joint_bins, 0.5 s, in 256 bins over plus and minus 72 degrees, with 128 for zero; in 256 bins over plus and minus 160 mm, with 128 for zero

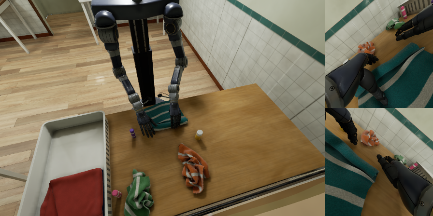R joints 15 3 -28 81 1 -28 5, 531 -93 812, 30 12 -95, 94 16 31, 31, tips 60 100 76, 26 141 99, 4 152 103, -18 144 98, -40 123 85. L joints 55 16 -86 83 -6 -33 34, 532 76 827, 27 -13 -95, -94 16 -29, 96, tips 6 24 117, 21 -106 124, 4 -106 125, -12 -107 122, -28 -104 102. Torso joints 670. Base. Camera 1045 -124 1733, -58 15 -80, 26 96 -1

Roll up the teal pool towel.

128 128 128 128 129 128 127 255 81 45 160 125 104 144 128 94 144 132 99 146 136 115 140 126 128 129 128 128 128 129 255 135 120 134 128 128 128 128 128 128 128 128 128 128 128 128 128 128 128 128
